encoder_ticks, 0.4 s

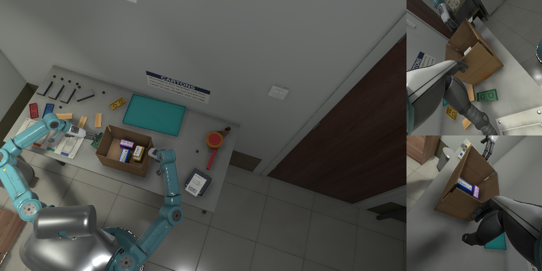R joints 83 14 -47 68 72 -89 -39, 614 -67 174, 8 -12 -99, 17 98 -11, 44, tips 15 17 125, 21 76 126, 4 77 126. L joints 102 73 -86 95 111 -67 -49, 516 363 167, 6 11 -99, -41 91 7, 96, tips 15 36 107, 21 -130 107, 4 -130 108. Torso joints 227. Base. Camera 188 -432 1758, 39 12 -91, 47 -88 8
2996,2206,1514,2824,2864,1039,1601,44,15,17,125,21,76,126,4,77,126,3211,2877,1065,3128,3308,1281,1487,96,15,36,107,21,-130,107,4,-130,108,227,0,0,2048

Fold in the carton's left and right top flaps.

2997,2202,1513,2821,2863,1040,1601,45,15,17,125,21,76,126,4,76,125,3211,2876,1065,3132,3305,1283,1492,96,15,36,107,21,-129,107,4,-131,108,227,0,0,2048
